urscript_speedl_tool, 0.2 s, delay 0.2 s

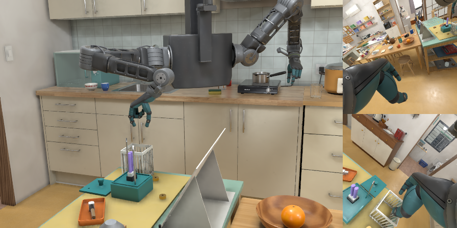R -142 384 1445, 0 100 0, -97 -1 25, 25, tips 15 19 124, 15 74 125, 6 44 74, -10 40 66. L 663 313 2008, -17 98 -1, -6 0 100, 23, tips 15 -20 124, 15 -73 125, 7 -43 74, -10 -40 66. Base. Camera 644, -1 23 97, 100 3 0

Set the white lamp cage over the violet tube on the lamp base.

speedl(in_tool([0.000, 0.000, 0.000, 0.00, 0.00, 0.00]), a=5) # right
rq_move(188) # right
set_thumb([0.000, 0.000, 0.000]) # right
set_index([0.000, 0.000, 0.000]) # right
set_middle([0.000, 0.000, 0.000]) # right
set_ring([0.000, 0.000, 0.000]) # right
speedl(in_tool([0.000, 0.000, 0.000, 0.00, 0.00, 0.00]), a=5) # left
rq_move(193) # left
set_thumb([0.000, 0.000, 0.000]) # left
set_index([0.000, 0.000, 0.000]) # left
set_middle([0.000, 0.000, 0.000]) # left
set_ring([0.000, 0.000, 0.000]) # left
set_base([0.028, 0.046, -0.27])
